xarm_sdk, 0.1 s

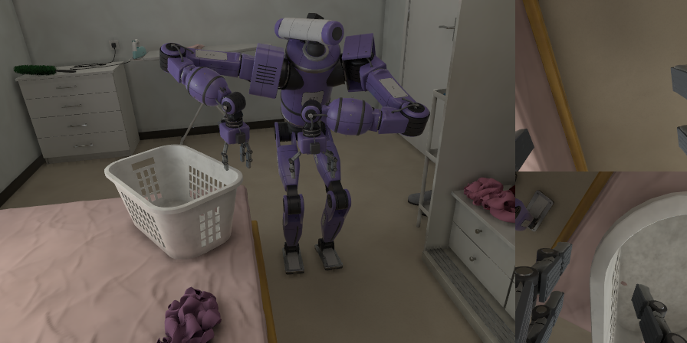R 292 -350 751, -12 -5 -99, 40 -92 0, 70. L 407 -74 718, 0 0 -100, 0 100 0, 128. Camera 1687 -349 1375, -90 5 -43, 9 99 -7
right.set_servo_cartesian([292.4, -350.2, 751.2, 180.0, 7.8, 23.5])
right.set_gripper_position(463)
left.set_servo_cartesian([406.6, -73.8, 717.9, 180.0, 0.0, -180.0])
left.set_gripper_position(850)

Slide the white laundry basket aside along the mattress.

right.set_servo_cartesian([291.9, -347.4, 731.2, 180.0, 7.8, 25.0])
right.set_gripper_position(462)
left.set_servo_cartesian([406.5, -73.9, 718.1, 180.0, 0.0, -180.0])
